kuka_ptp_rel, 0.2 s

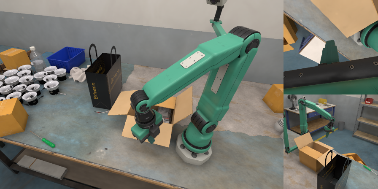R joints -34 -7 128 72 67, 203 139 960, -18 -12 -98, -52 -83 20, 0. Camera 167 494 1472, 17 -76 -63, -97 -24 3

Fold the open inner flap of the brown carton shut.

PTP_REL {A1 -1.36, A2 2.36, A3 3.13, A4 -4.29, A5 3.76}
GRIP(0.1)
